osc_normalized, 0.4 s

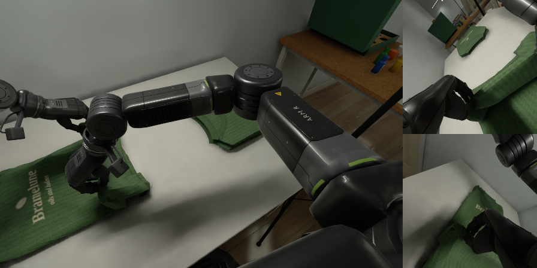R 366 142 85, 5 -5 -100, -18 98 -6, 1, tips 15 43 122, 21 59 125, 4 59 125, -13 55 121, -28 56 109. L 577 178 85, 13 -4 -99, -17 98 -6, 2, tips 17 -43 122, 21 -60 125, 4 -59 125, -13 -54 122, -28 -56 109. Base. Head -20 49. Camera 94 -25 556, 57 -23 -79, -34 -94 2

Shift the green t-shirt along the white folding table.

[-0.025, 0.141, -0.194, -0.031, -0.001, 0.002, 1.00, 0.000, 0.000, 0.000, 0.000, 0.000, 0.000, 0.000, 0.000, 0.000, 0.000, 0.000, 0.000, 0.000, 0.000, 0.000, -0.023, 0.138, -0.193, -0.035, -0.012, 0.000, 1.00, 0.000, 0.000, 0.000, 0.000, 0.000, 0.000, 0.000, 0.000, 0.000, 0.000, 0.000, 0.000, 0.000, 0.000, 0.000, 0.000, 0.000, 0.000, 0.000, 0.000]
